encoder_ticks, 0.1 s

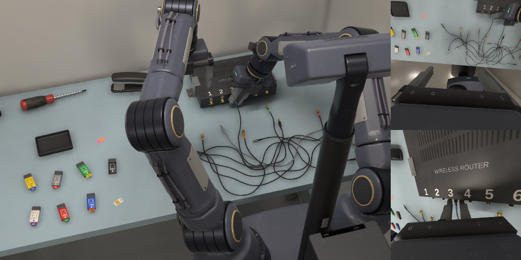R joints -5 59 7 72 -3 43 11, 603 -20 34, 10 41 -90, 1 -91 -42, 16. L joints -23 8 -1 87 -18 93 22, 392 183 347, 0 0 -100, 0 -100 0, 110. Torso joints 535. Camera -687 410 1446, 64 -15 -75, -24 -97 -1
1986,2719,2124,2868,2012,2532,2168,16,1785,2134,2032,3042,1839,3102,2300,110,535

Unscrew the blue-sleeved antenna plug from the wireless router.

2034,2723,2167,2872,2041,2523,2123,0,1785,2134,2032,3042,1838,3102,2300,110,535
